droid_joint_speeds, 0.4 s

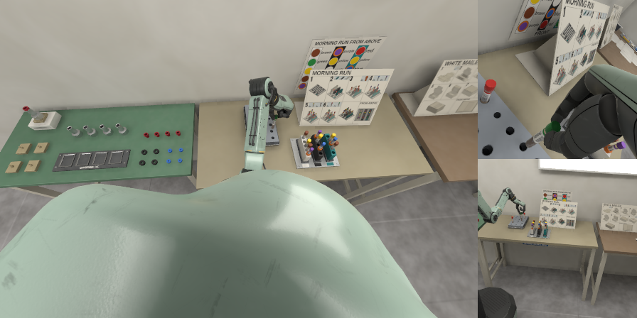R joints -19 25 96 -32 -99 50, 675 106 169, 0 1 -100, 74 -67 0, 4, tips 20 40 149, 21 73 150, 8 53 84, -13 50 75. Torso joints 745. Base. Camera 86 27 853, 39 19 -90, 44 -90 0

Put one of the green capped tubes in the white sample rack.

[0.22, 0.10, 0.33, 0.03, -0.27, -0.39, 1.00, 0.000, 0.000, 0.000, 0.000, 0.000, 0.000, 0.000, 0.000, 0.000, 0.000, 0.000, 0.000, 0.000, 0.000, 0.000, 0.000]
